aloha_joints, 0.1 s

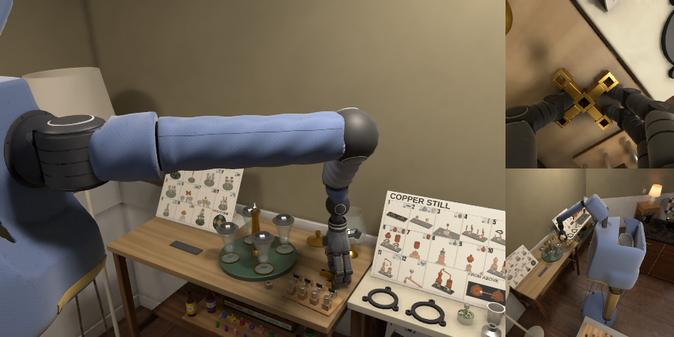R joints 90 62 -124 84 -56 3 -99, 706 -636 23, 0 0 -100, -85 -53 0, 44, tips 0 -34 176, 15 33 178, -15 32 178. Torso joints 903. Base. Camera -540 -864 891, 87 36 -35, 36 -93 -6
[1.563, 1.087, -2.167, 1.472, -0.971, 0.050, -1.732, 0.29, 0.000, -0.034, 0.176, 0.015, 0.033, 0.178, -0.015, 0.032, 0.178, 0.903, 0.000, 0.000, 0.000]

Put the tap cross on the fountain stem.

[1.575, 1.094, -2.164, 1.483, -0.984, 0.048, -1.730, 0.19, 0.000, -0.019, 0.173, 0.015, 0.021, 0.175, -0.015, 0.022, 0.175, 0.903, 0.000, 0.000, 0.000]
